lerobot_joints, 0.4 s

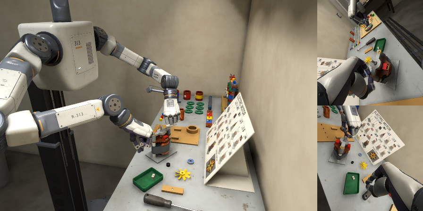R joints 34 64 -57 127 43 -57 32, 441 -201 178, -2 -1 -100, 86 50 -2, 0, tips 13 38 123, 19 48 125, 7 44 68, -10 41 61, -21 40 55. L joints 47 38 -67 101 70 -56 -27, 491 65 133, 5 3 -100, -22 98 2, 0, tips 18 -37 107, 18 -58 109, 7 -43 74, -10 -40 66, -21 -39 60. Torso joints 905. Base. Camera 668 -846 644, -22 89 -39, 97 24 -1
{"right_j1.pos": 34.1, "right_j2.pos": 63.7, "right_j3.pos": -56.7, "right_j4.pos": 127.0, "right_j5.pos": 43.2, "right_j6.pos": -56.9, "right_j7.pos": 32.0, "right_grip.pos": 0, "right_thumb_x.pos": 12.7, "right_thumb_y.pos": 38.0, "right_thumb_z.pos": 123.3, "right_index_x.pos": 19.1, "right_index_y.pos": 48.0, "right_index_z.pos": 124.7, "right_middle_x.pos": 6.5, "right_middle_y.pos": 43.7, "right_middle_z.pos": 68.4, "right_ring_x.pos": -9.9, "right_ring_y.pos": 41.0, "right_ring_z.pos": 60.5, "right_little_x.pos": -21.1, "right_little_y.pos": 39.7, "right_little_z.pos": 54.7, "left_j1.pos": 47.4, "left_j2.pos": 38.0, "left_j3.pos": -67.4, "left_j4.pos": 100.5, "left_j5.pos": 69.6, "left_j6.pos": -55.8, "left_j7.pos": -26.5, "left_grip.pos": 0, "left_thumb_x.pos": 17.7, "left_thumb_y.pos": -36.6, "left_thumb_z.pos": 106.8, "left_index_x.pos": 18.2, "left_index_y.pos": -58.3, "left_index_z.pos": 108.9, "left_middle_x.pos": 6.7, "left_middle_y.pos": -43.4, "left_middle_z.pos": 73.6, "left_ring_x.pos": -10.2, "left_ring_y.pos": -40.1, "left_ring_z.pos": 66.2, "left_little_x.pos": -21.1, "left_little_y.pos": -39.2, "left_little_z.pos": 59.6, "t1.pos": 904.7, "forward.pos": 0.0, "left.pos": 0.0, "turn_left.pos": 0.0}

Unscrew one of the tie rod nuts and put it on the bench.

{"right_j1.pos": 34.1, "right_j2.pos": 63.7, "right_j3.pos": -56.7, "right_j4.pos": 127.2, "right_j5.pos": 43.0, "right_j6.pos": -57.1, "right_j7.pos": 32.2, "right_grip.pos": 0, "right_thumb_x.pos": 14.4, "right_thumb_y.pos": 41.8, "right_thumb_z.pos": 122.1, "right_index_x.pos": 19.0, "right_index_y.pos": 50.1, "right_index_z.pos": 124.5, "right_middle_x.pos": 6.5, "right_middle_y.pos": 43.7, "right_middle_z.pos": 68.3, "right_ring_x.pos": -10.1, "right_ring_y.pos": 41.3, "right_ring_z.pos": 61.0, "right_little_x.pos": -20.6, "right_little_y.pos": 39.7, "right_little_z.pos": 54.5, "left_j1.pos": 48.2, "left_j2.pos": 37.4, "left_j3.pos": -67.3, "left_j4.pos": 98.1, "left_j5.pos": 75.7, "left_j6.pos": -56.8, "left_j7.pos": -36.2, "left_grip.pos": 0, "left_thumb_x.pos": 17.7, "left_thumb_y.pos": -41.1, "left_thumb_z.pos": 103.2, "left_index_x.pos": 19.4, "left_index_y.pos": -51.8, "left_index_z.pos": 104.7, "left_middle_x.pos": 6.7, "left_middle_y.pos": -43.5, "left_middle_z.pos": 70.8, "left_ring_x.pos": -10.2, "left_ring_y.pos": -40.1, "left_ring_z.pos": 62.6, "left_little_x.pos": -20.7, "left_little_y.pos": -39.2, "left_little_z.pos": 56.6, "t1.pos": 904.8, "forward.pos": 0.0, "left.pos": 0.0, "turn_left.pos": 0.0}
